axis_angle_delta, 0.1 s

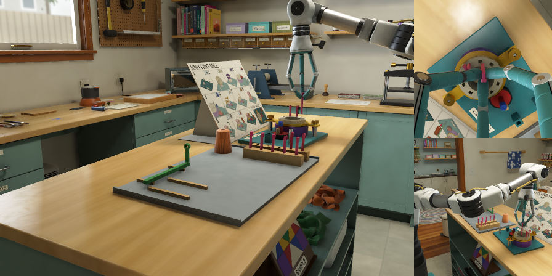R 498 -582 152, -7 0 -100, -17 99 1, 4, tips 0 -8 199, 8 5 199, -7 4 199. Camera 278 780 311, 39 -89 -23, -92 -39 -1

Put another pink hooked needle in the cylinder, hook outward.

position: 0.0 -0.5 -0.8; rotation: -0.97 -0.05 -0.23 0.5; gripper: 0.0; thumb: 0.0 0.6 -0.2; index: -0.8 -0.5 -0.3; middle: 0.8 -0.5 -0.4
